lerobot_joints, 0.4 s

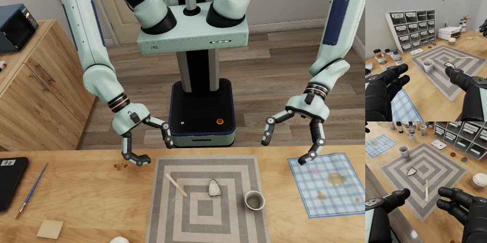R joints -12 46 -17 98 63 25 -22, 747 -96 152, 47 45 -76, 68 -74 -2, 62, tips 0 -50 176, 15 35 163, -15 35 163. L joints 24 45 -4 105 92 55 -91, 737 295 147, 77 -52 -37, -57 -82 -3, 88, tips 0 58 177, 15 -53 178, -15 -53 178. Torso joints 532. Camera 1044 85 744, -57 -14 -81, -5 99 -14
{"right_j1.pos": -12.4, "right_j2.pos": 45.9, "right_j3.pos": -17.0, "right_j4.pos": 97.5, "right_j5.pos": 62.9, "right_j6.pos": 24.6, "right_j7.pos": -22.4, "right_grip.pos": 41, "right_thumb_x.pos": 0.0, "right_thumb_y.pos": -49.6, "right_thumb_z.pos": 176.1, "right_index_x.pos": 15.2, "right_index_y.pos": 34.9, "right_index_z.pos": 162.6, "right_middle_x.pos": -15.2, "right_middle_y.pos": 34.9, "right_middle_z.pos": 162.6, "left_j1.pos": 24.2, "left_j2.pos": 44.9, "left_j3.pos": -4.2, "left_j4.pos": 105.4, "left_j5.pos": 92.3, "left_j6.pos": 54.9, "left_j7.pos": -91.0, "left_grip.pos": 58, "left_thumb_x.pos": 0.0, "left_thumb_y.pos": 57.9, "left_thumb_z.pos": 177.0, "left_index_x.pos": 15.2, "left_index_y.pos": -52.5, "left_index_z.pos": 178.4, "left_middle_x.pos": -15.2, "left_middle_y.pos": -52.5, "left_middle_z.pos": 178.4, "t1.pos": 531.7}

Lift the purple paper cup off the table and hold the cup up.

{"right_j1.pos": -23.8, "right_j2.pos": 59.0, "right_j3.pos": -32.8, "right_j4.pos": 83.3, "right_j5.pos": 44.2, "right_j6.pos": 36.8, "right_j7.pos": -1.3, "right_grip.pos": 24, "right_thumb_x.pos": 0.0, "right_thumb_y.pos": -32.0, "right_thumb_z.pos": 158.2, "right_index_x.pos": 15.2, "right_index_y.pos": 24.2, "right_index_z.pos": 160.2, "right_middle_x.pos": -15.2, "right_middle_y.pos": 24.2, "right_middle_z.pos": 160.2, "left_j1.pos": 20.0, "left_j2.pos": 53.2, "left_j3.pos": -5.1, "left_j4.pos": 94.9, "left_j5.pos": 90.7, "left_j6.pos": 48.8, "left_j7.pos": -81.9, "left_grip.pos": 59, "left_thumb_x.pos": 0.0, "left_thumb_y.pos": 56.7, "left_thumb_z.pos": 176.7, "left_index_x.pos": 15.2, "left_index_y.pos": -54.9, "left_index_z.pos": 178.3, "left_middle_x.pos": -15.2, "left_middle_y.pos": -54.9, "left_middle_z.pos": 178.3, "t1.pos": 531.8}
